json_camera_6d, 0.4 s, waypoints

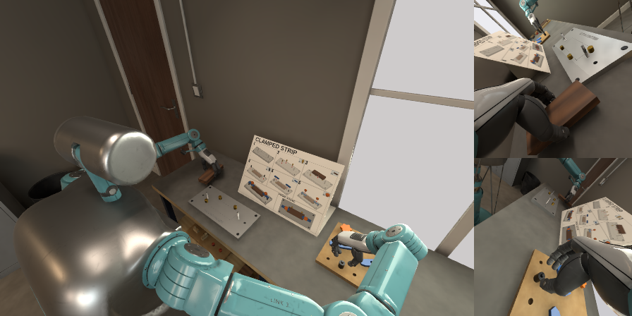R 352 326 698, 7 82 57, -54 -44 71, 30, tips 15 24 124, 24 69 126, 6 70 126. L -141 79 1174, 7 82 57, -86 -24 46, 51, tips 16 -12 125, 24 -78 126, 6 -78 126. Base. Camera 760, -7 -82 -56
{"right": {"position": [0.352, 0.326, 0.698], "rotation": [-0.838, 0.359, -0.412, -0.542, -0.445, 0.713], "gripper": 0.030, "thumb": [0.015, 0.024, 0.124], "index": [0.024, 0.069, 0.126], "middle": [0.006, 0.070, 0.126]}, "left": {"position": [-0.141, 0.079, 1.174], "rotation": [-0.514, 0.517, -0.685, -0.855, -0.244, 0.457], "gripper": 0.051, "thumb": [0.016, -0.012, 0.125], "index": [0.024, -0.078, 0.126], "middle": [0.006, -0.078, 0.126]}, "base": [0.000, 0.000, 0.000]}

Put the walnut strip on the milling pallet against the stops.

{"right": {"position": [0.352, 0.326, 0.698], "rotation": [-0.838, 0.359, -0.412, -0.542, -0.444, 0.714], "gripper": 0.030, "thumb": [0.015, 0.024, 0.124], "index": [0.024, 0.069, 0.125], "middle": [0.006, 0.070, 0.126]}, "left": {"position": [-0.089, 0.088, 1.098], "rotation": [-0.106, 0.571, -0.814, -0.992, -0.002, 0.128], "gripper": 0.036, "thumb": [0.017, -0.033, 0.121], "index": [0.023, -0.066, 0.124], "middle": [0.006, -0.066, 0.123]}, "base": [0.000, 0.000, 0.000]}
